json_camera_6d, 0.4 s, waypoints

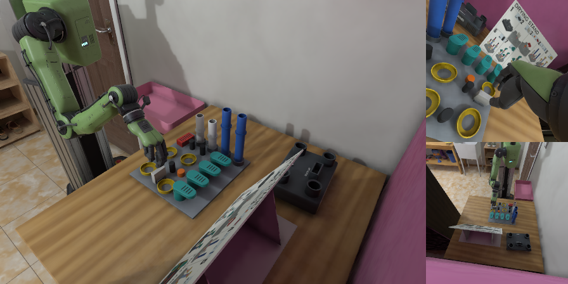R -183 59 853, -1 88 48, 76 31 -57, 27, tips 15 26 125, 24 68 125, 6 67 125, -10 40 67. Base. Camera 662, 0 -79 -61
{"arm": {"position": [-0.183, 0.059, 0.853], "rotation": [0.647, -0.361, 0.671, 0.762, 0.313, -0.567], "gripper": 0.027, "thumb": [0.015, 0.026, 0.125], "index": [0.024, 0.068, 0.125], "middle": [0.006, 0.067, 0.125], "ring": [-0.010, 0.040, 0.067]}, "base": [0.000, 0.000, 0.000]}

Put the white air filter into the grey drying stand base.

{"arm": {"position": [-0.178, 0.066, 0.857], "rotation": [0.645, -0.364, 0.672, 0.764, 0.336, -0.551], "gripper": 0.027, "thumb": [0.015, 0.026, 0.125], "index": [0.024, 0.068, 0.125], "middle": [0.006, 0.068, 0.125], "ring": [-0.010, 0.040, 0.066]}, "base": [0.000, 0.000, 0.000]}
